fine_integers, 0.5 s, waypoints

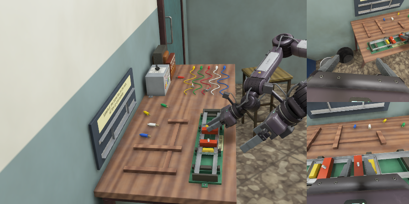R 570 46 62, 77 28 -57, 34 -94 0, 35. L 266 438 302, 68 5 -73, -1 -100 -8, 110. Base. Camera 22 1284 854, 51 -74 -44, -85 -52 -9
57042,4616,6204,-26110,-4547,-13646,3479,26646,43815,30191,-28599,525,-11176,11000,0,0,0

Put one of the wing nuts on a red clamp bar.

57041,4604,10382,-26113,-4531,-13643,3479,26642,43826,30188,-28579,532,-11183,11000,18,-3,0
